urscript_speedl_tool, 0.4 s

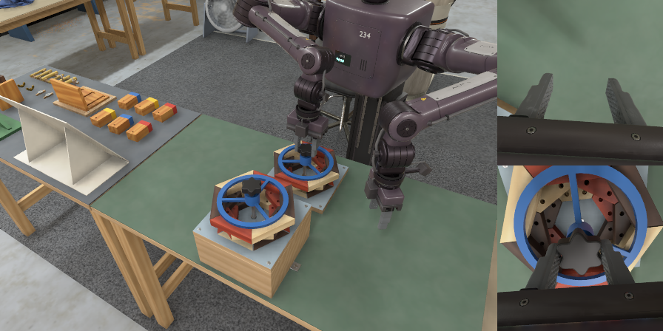R 137 693 862, 0 100 0, 83 0 -55, 44. L 299 730 626, 0 100 0, 5 0 -100, 60. Base. Camera 822, -4 65 76, 100 5 0

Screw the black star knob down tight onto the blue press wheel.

speedl(in_tool([-0.003, 0.000, 0.000, 0.00, 0.00, 0.02]), a=5) # right
rq_move(115) # right
speedl(in_tool([0.000, 0.000, 0.000, 0.00, 0.00, 0.00]), a=5) # left
rq_move(117) # left
set_base([0.000, 0.000, 0.000])
